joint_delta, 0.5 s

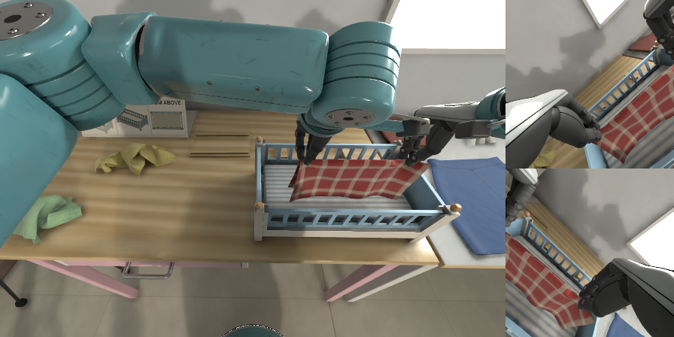R joints 103 79 -77 133 71 -80 56, 452 -309 1017, 0 0 -100, 100 -1 0, 0, tips 15 35 125, 22 49 125, 2 49 126. L joints 114 -5 -89 96 67 -95 99, 455 -107 1018, 0 0 -100, -100 0 0, 0, tips 16 -35 125, 21 -49 125, 4 -45 123. Torso joints 245. Base. Head 0 49. Camera 172 0 1297, 66 0 -75, 0 -100 0

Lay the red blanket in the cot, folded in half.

R461546480560455535528500t503533485i496480490m504488493 L473491476549477493559500t504461480i496525486m501506496
